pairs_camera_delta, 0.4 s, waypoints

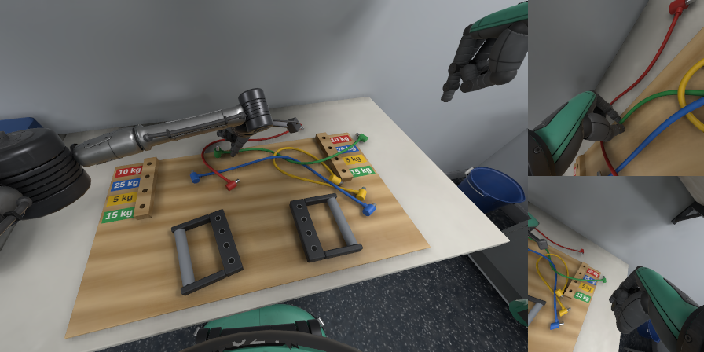R 295 -128 318, -1 62 78, -7 -78 62, 0, tips 21 44 80, 18 48 125, 6 43 74, -10 40 66, -22 38 60. L -88 -74 577, -34 64 69, 21 77 -61, 0, tips 16 -39 126, 17 -57 127, 6 -45 63, -10 -43 56, -22 -42 51. Base. Camera 436, 1 -61 -79

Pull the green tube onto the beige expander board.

R: position x=+0 y=+0 z=+0 thumb thumb_x=+0 thumb_y=+0 thumb_z=+0 index index_x=-1 index_y=+0 index_z=+0 middle middle_x=+0 middle_y=+0 middle_z=+0 ring ring_x=+0 ring_y=+0 ring_z=+0 little little_x=+0 little_y=+0 little_z=+0 | L: position x=+0 y=+0 z=+1 rotation rx=+0.0 ry=+0.1 rz=+0.1 grip=+6 thumb thumb_x=-1 thumb_y=+11 thumb_z=-1 index index_x=-2 index_y=-9 index_z=-1 middle middle_x=+0 middle_y=+2 middle_z=+7 ring ring_x=+0 ring_y=+2 ring_z=+6 little little_x=+1 little_y=+2 little_z=+6 | base forward=+0 left=+0 turn_left=+0.0
